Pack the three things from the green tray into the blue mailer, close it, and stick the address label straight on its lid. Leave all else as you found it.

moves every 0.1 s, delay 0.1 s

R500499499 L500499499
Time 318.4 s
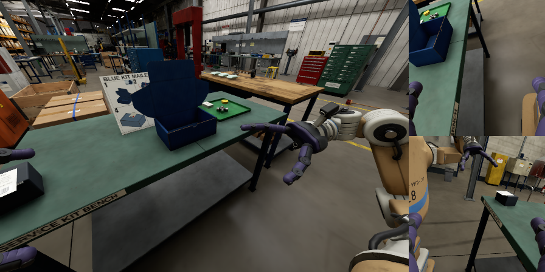C534 R529550306406507466465481592126t500426646i500574647e614581291 L438542272555552565561528426126t500575646i500426647e361539208 E476533

R500496499 L500497499
R500491498e500492500 L500491498e501494502
R500484498e500484499 L500484498e501487502
R500479498e500478499 L500479498e501482502
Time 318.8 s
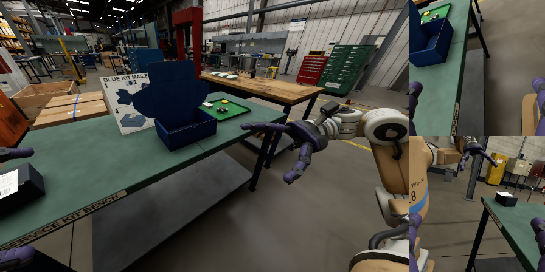C534 R529549307406507466465481592126t500426646i500574647e614581291 L438542272555552565561528426126t500575646i500426647e361539209 E476533

R500474498e501475501 L500475498e502478503
R500471499e501474503 L500471499e502475504
R500474499e500476502 L500474499e502478503
R500479499e500479500 L500479499e501481501
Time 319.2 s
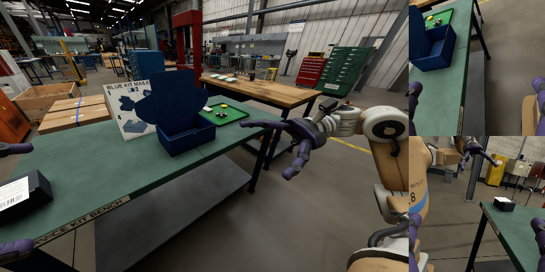C534 R528548308406507466465481592126t500426646i500574647e614580293 L437540274555553565561528425126t500575646i500426647e361538212 E476533

R500479498e500479500 L500479499e501481501
R500479498e500479500 L500479498e501481501
R500478499e500478500 L500478498e501480501
R500478499e501477500 L500478499e501480501
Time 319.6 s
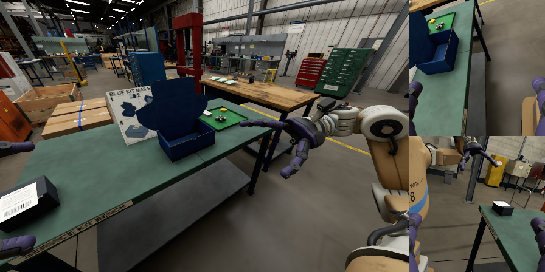C534 R528548309406507466465481592126t500426646i500574647e613580293 L437541274555553565561528425126t500575646i500426647e361539212 E476533

R500479499e501478500 L500479499e501481501
R500480499e500480500 L500481499e501482500
R500480499e500480500 L500481499e500482500
R500484498e500481498 L500484499e500485499
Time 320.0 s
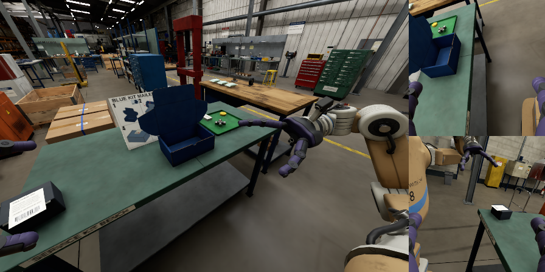C534 R528548309406507466465481592126t500426646i500574647e613580294 L437541275555553565561528425126t500575646i500426647e361539213 E476533

R500491498e500487498 L500490498
L500497498
hold
R500498499
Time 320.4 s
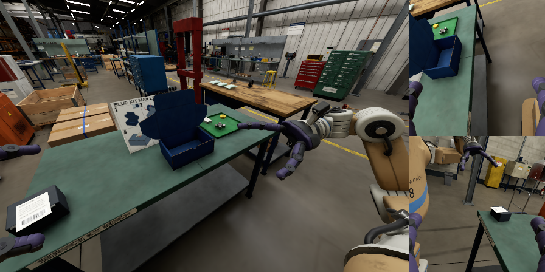C534 R527550310406507466465481592126t500426646i500574647e613581293 L437543276555553565561528426126t500575646i500426647e361540213 E476533

hold
hold
B501498501
B506493503
B512486506
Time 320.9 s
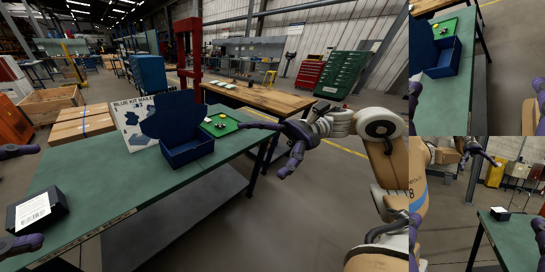C534 R527550310406507466465481592126t500426646i500574647e614580295 L437543276555552565561528426126t500575646i500426647e362540214 E476533

B518478509
B523471513
B528465515
B533458518
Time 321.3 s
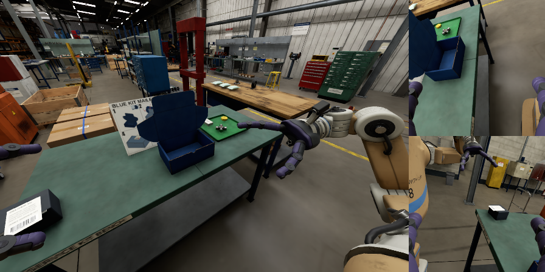C534 R527550310406507466465481592126t500426646i500574647e614580297 L437543276555552565561528426126t500575646i500426647e363540215 E476533

B538453520
B541450522
B542449522
B544447523
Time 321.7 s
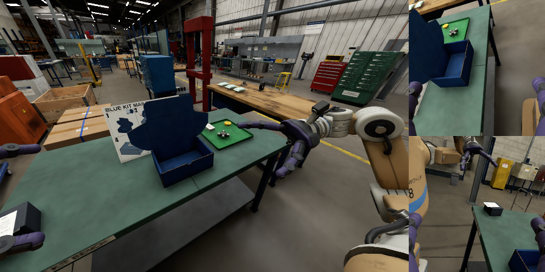C534 R527550310406507466465481592126t500426646i500574647e614580298 L436543276555553565561528426126t500575646i500426647e363540215 E476533

B543447523
B542448522
B542449522
B538454520
